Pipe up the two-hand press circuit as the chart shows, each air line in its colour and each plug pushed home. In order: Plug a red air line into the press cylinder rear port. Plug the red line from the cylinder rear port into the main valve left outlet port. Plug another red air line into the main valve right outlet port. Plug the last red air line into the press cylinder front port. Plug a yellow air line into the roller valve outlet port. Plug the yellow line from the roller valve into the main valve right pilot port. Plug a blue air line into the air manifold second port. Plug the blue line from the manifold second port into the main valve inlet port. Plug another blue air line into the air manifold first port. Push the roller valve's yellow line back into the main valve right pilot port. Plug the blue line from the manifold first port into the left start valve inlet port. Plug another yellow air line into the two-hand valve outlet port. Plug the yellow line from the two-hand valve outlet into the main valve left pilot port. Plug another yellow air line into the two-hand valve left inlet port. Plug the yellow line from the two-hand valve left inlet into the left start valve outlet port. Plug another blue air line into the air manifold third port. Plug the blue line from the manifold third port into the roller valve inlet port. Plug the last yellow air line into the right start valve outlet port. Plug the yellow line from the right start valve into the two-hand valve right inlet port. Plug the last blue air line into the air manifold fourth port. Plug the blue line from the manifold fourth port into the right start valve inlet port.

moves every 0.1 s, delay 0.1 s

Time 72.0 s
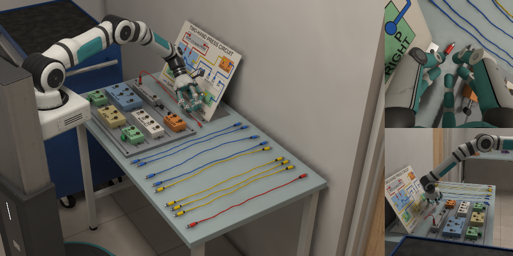C534 R503824771536571440407522470029t500477647i521493647m513518647r487518647l479493647e430721742

hold
hold
R500499500
R500500501
hold
hold
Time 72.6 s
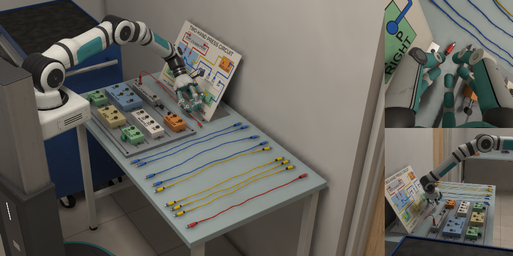C534 R503824772536571440407522470029t500477647i521493647m513518647r487518647l479493647e430721742

hold
R503504492500498500500
R507510485500496500500
R509513482500496500500
R509512483500496500500
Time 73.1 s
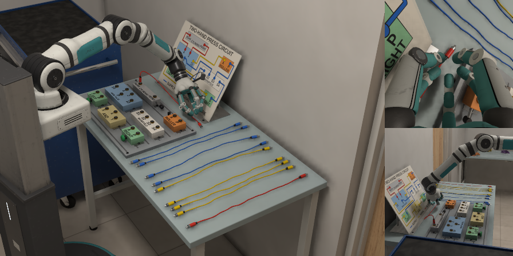C534 R506828767539571441409522466029t500477647i521493647m513518647r487518647l479493647e431721741

R507513487500497500500
R506512491
R504510494
R502506496
R500504497
